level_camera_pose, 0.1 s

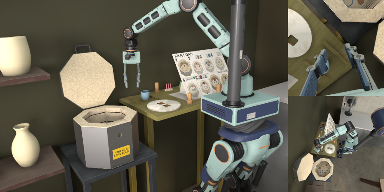R -83 324 1385, -4 100 4, -100 -4 -7, 49. Base. Camera 1370, -1 28 96, 100 5 0
R479581596496600504400496493049 B500500500

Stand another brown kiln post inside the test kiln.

R486581607496600507401497484049
